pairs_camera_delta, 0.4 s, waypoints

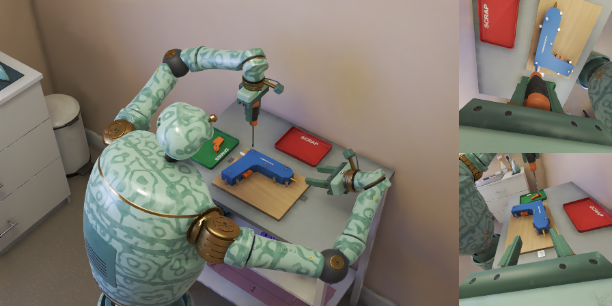R 266 69 1911, -73 -9 68, 61 -54 59, 57. L 75 -123 1981, 1 71 70, -59 57 -57, 31. Base. Camera 1514, 0 -71 -70

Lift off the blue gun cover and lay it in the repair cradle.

R: position x=-10 y=+0 z=-2 rotation rx=-37.4 ry=+9.0 rz=+23.3 grip=+11 | L: position x=+0 y=-15 z=-15 grip=-31 | base forward=+0 left=+0 turn_left=+0.0
